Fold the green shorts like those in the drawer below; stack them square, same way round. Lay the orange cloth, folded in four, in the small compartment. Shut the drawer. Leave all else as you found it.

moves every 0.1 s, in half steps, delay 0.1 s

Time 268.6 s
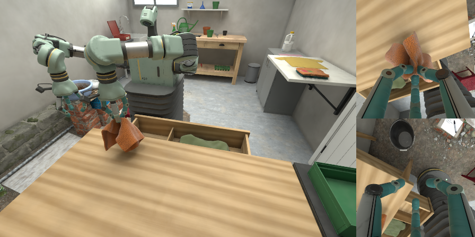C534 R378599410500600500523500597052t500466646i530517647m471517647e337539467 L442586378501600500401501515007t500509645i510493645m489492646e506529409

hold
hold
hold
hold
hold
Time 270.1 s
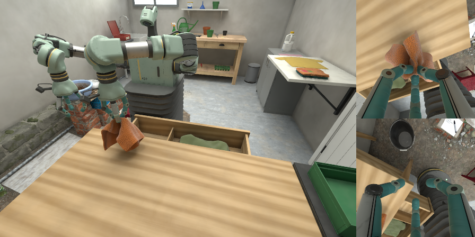C534 R379599410500600500523500597052t500466646i530517647m471517647e337539467 L442586378501600500401501515007t500509645i510493645m489492646e506529409

hold
hold
hold
hold
hold
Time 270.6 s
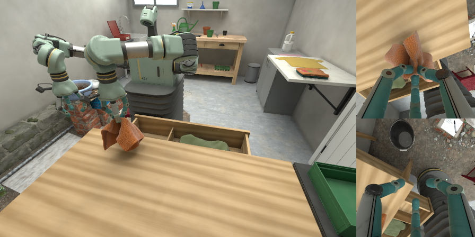C534 R379599410500600500523500597052t500466646i530517647m471517647e337539467 L442586378501600500401501515007t500509645i510493645m489492646e506529409

hold
hold
hold
hold
hold
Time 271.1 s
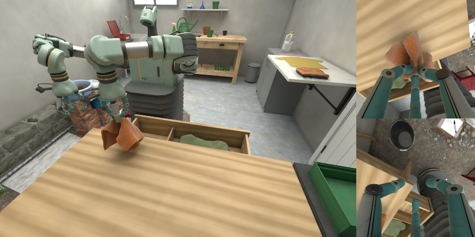C534 R379599410500600500523500597052t500466646i530517647m471517647e337539467 L442586378501600500401501515007t500509645i510493645m489492646e506529409

hold
B494501500
B484503500
L503496505 B471505500
B460507499
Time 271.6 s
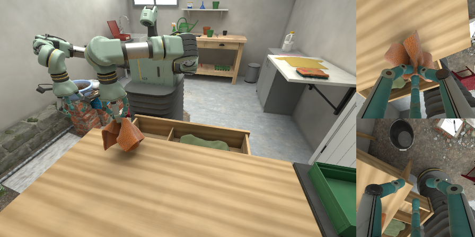C534 R380599412500600501523499597052t500466646i530517647m471517647e340539472 L443587380501600501401501515007t500509645i510493645m489492646e508529414

B449509499
B441511499
B435512500
B432512500
B430512500
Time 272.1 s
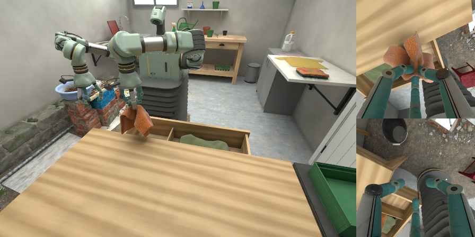C534 R391598440500600500523500597052t500466646i530517647m471517647e351539500 L455586408501600500401501516007t500509645i510493645m489492646e520529442

B431512499
B434512499
B440511499
B448509500
B457508500
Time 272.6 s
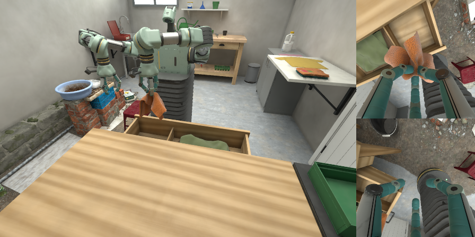C534 R404598471500600500524500597052t500466646i530517647m471517647e364539530 L468586439501600500401501516007t500509645i510493645m489492646e531530471

B468506500
B480504499
B491501500
hold
hold
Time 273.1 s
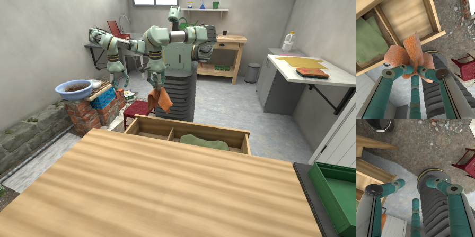C534 R409598482500600500524500597052t500466646i530517646m471517647e368539538 L473586449501600500401501516007t500509645i510493645m489492646e535530480

hold
hold
hold
hold
hold
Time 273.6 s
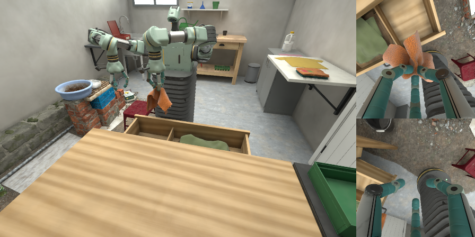C534 R409598481500600500524500597052t500466646i530517647m471517647e368539539 L472586449501600500401501516007t500509645i510493645m489492646e536529480

hold
hold
hold
hold
hold
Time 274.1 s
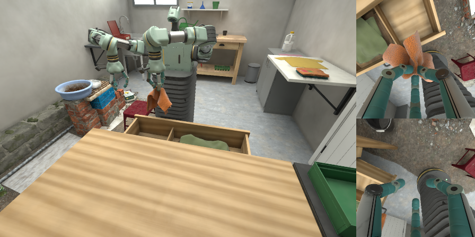C534 R409599481500600500524500597052t500466646i530517647m471517647e368539539 L472587449501600500401501516007t500509645i510493645m489492646e536529480

hold
hold
R511504495t500496500i503502500m497502500 L507496494498504500500
R522510489 L512496489498510500500
R536520479i503502500 L520494479496516501500
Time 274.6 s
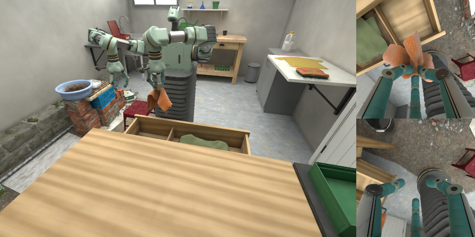C534 R409599481500600500524500597055t500464646i531518647m469518647e369539537 L473586449501600500401501517007t500509645i510493645m489492646e536529480

R547528471 L524494472496522501500
R555534465m499500500 L527492465494526501500
R559536462 L526494463492528502500
R561538461 L526492463492528502500
R561540463 L525494465492530500500i467521469
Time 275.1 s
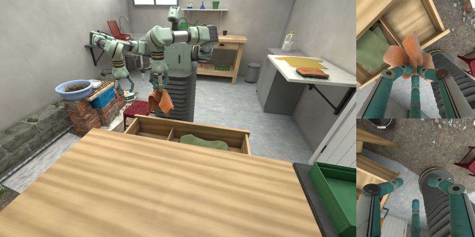C534 R419606474500600500524500597060t500462646i533519647m467519647e376543527 L477586441500600496406501534007t500509645i510492645m489493646e539529480

R563540463 L521494468492530500500
R561540461 L519496469492530500500
R563538461 L518496471494530499500
R563538461 L516498472494530499500
R567536460 L514498472493530497500
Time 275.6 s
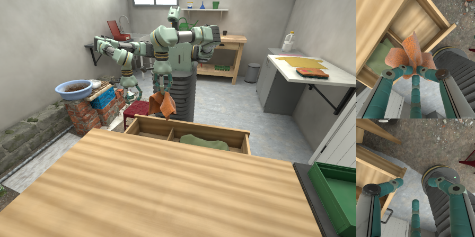C534 R432615465500600501524500597060t500462646i533519647m467519647e387549515 L481585434498600491416503554007t500509645i509492645m488494646e540530479

R570536457 L512498473493530497500
R572536457 L511496475493530497500
R569538459 L511496475493530497500
R556542468 L511496475493530497500
R540548476 L509498475493528497500e487518499
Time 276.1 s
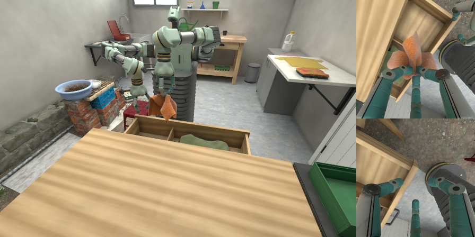C534 R447624455500600501524499597060t500462646i533519647m467519647e401555506 L483585427497599487430507571006t500508645i508491645m488494646e540530479

R524556486 L506498480493528497500
R513562493 L504498483493526497500
R508554498 L503494487493522497500
R504546501 L502496491496516499500
R502528501 L501498498498510499500
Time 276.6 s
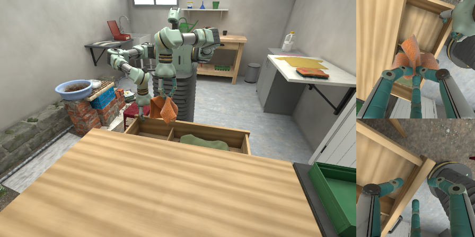C534 R452636452500600501524500597060t500462646i533519647m467519647e405564503 L484585422496599483445512583006t500508644i507491645m487495646e540532479

hold
hold
hold
hold
hold
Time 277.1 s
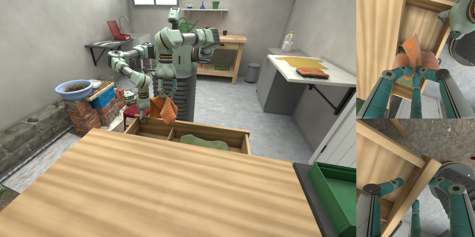C534 R452639452500600500524500597060t500462646i533519647m467519647e405565503 L485585422496598483447513584006t500508644i507491645m487495646e540532479

R499498502 L499498504
R497498503 L497498505
hold
hold
hold
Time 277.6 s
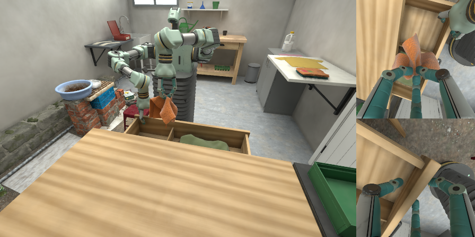C534 R451639452500600500524500597060t500462646i533519647m467519647e404565503 L484585422496598483447513584006t500508644i507491645m487495646e539532479

hold
hold
hold
R502496508500498500500 L501498504500504500500
R503496514 L501498504498506500500
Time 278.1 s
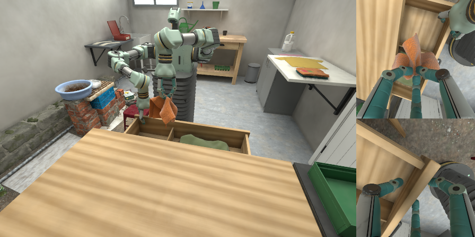C534 R451639452500600500524500597060t500462646i533519647m467519647e404565503 L484585422496598483447513584006t500508644i507491645m487495646e539532479

R505496519 L501498504498508500500
R505498521 L501498504498510500500
R505498521498500499500 L501498504498510499500
R505498523 L499500504498512499500
R506496527 L497500505496514499500
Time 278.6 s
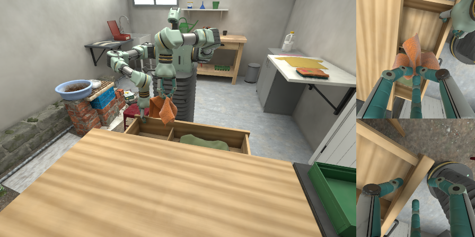C534 R452639456500600500523500597060t500462646i533519647m467519647e402565504 L484585422495598482453514587006t500508644i507491645m487495646e540532479

R508496533 L497500505496516499500
R510498543t500504500 L495500505495520497500
R512498551t500509499 L493498506495522495500
R513500556t500514499 L488498509495524495500
R514500562t500522498 L486498509493524496500
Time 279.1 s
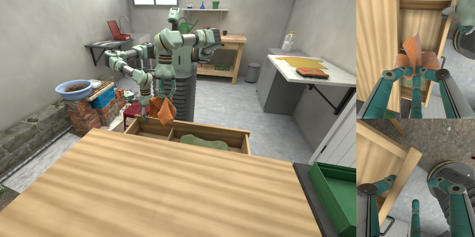C534 R453639461500600497523502597072t500444648i533519647m467519647e399564506 L483586422495598480465517592006t500508644i507490645m487495646e541532479

R515500566t500529497 L484498512493524497500
R516500568t500532496 L484498512493524497500
R515500566t500535495 L482498512493524496500
R515500564t500536493 L480500511495524495500
R515500564t500536492 L476500512495524495500
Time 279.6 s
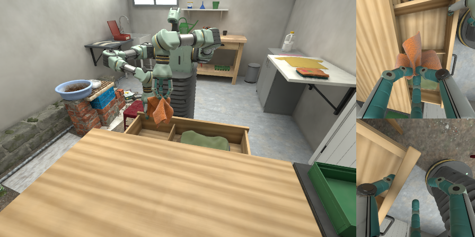C534 R456639471500600497523503597068t500450648i533519647m467519647e396564507 L479587423494597477483522596006t500508644i506490644m487496646e540532479

R515500566t500535491 L476500510495524495500
R515500566t500534490 L472500513493524496500
R515500566t500532490 L470498513493524496500
R515500564t500530490 L468498514493524496500
R515498564t500527490 L468498514493524496500
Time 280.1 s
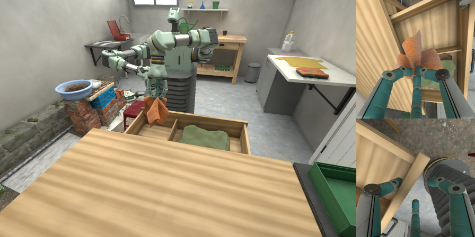C534 R458639480500600498523502597059t500463647i533519647m467519647e394565508 L473587425493596474501526596006t500508644i506490644m486496646e536532480

R514498560 L468500514493522496500
R514498558 L468500514495520495500
R512498553t500524491 L472498513495518495500
R511498547t500523491 L476498512495516497500
R509498541t500522491 L482498510495512497500
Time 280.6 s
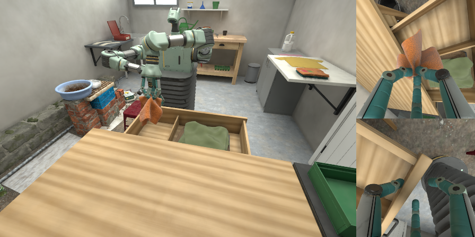C534 R460639489500600498523502597058t500465646i533519647m467519647e394565508 L466588426493595471517530594006t500508644i505489644m486497646e531532480

R508498535 L488496509498508499500
Rt500521492 L492496508
L497496507500502500500
Rt500520492
hold
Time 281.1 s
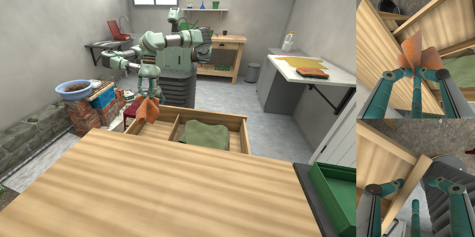C534 R461639492500600498523502597058t500465646i533519647m467519647e394565508 L463588427492595470522531593006t500508644i505489644m486497646e529532480

Rt500519493
hold
R504496518t500519493
Rt500518494
L505494505
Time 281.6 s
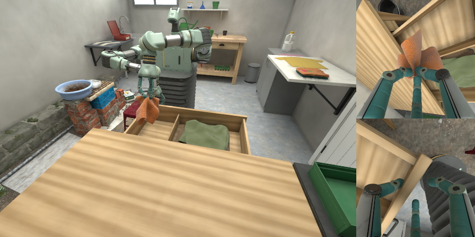C534 R461639492500600498523502597059t500464646i533519647m467519647e394565508 L463588427492595470522531593006t500508644i505489644m486497646e529532480

hold
Rt500518494
L501496506
hold
Rt500518495
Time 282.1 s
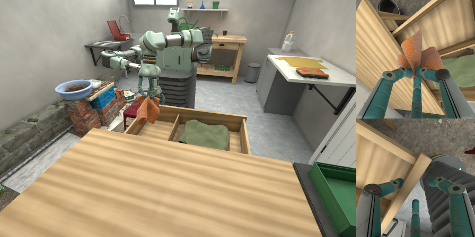C534 R461639492500600498523502597059t500463646i533519647m467519647e394565508 L464588427492595470522531593006t500508644i505489644m486497646e530532480

hold
hold
Rt500518495
hold
Rt500518495
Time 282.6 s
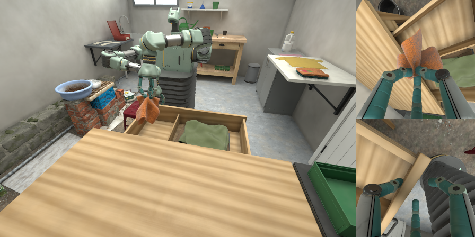C534 R461639492500600498523501597059t500462647i533519647m467519647e394565508 L463588427492595470522531593006t500508644i505489644m486497646e530532480

R503498514
R503498512 L503498503
R500494500504498501500 L501506504
R498488490t500517495 L501514504
R493474489504500501500 L501528504
R491458496504500501500 L501536504
R486438503t500509497 L499544502498500499500
R484428510t500505498 L499546502
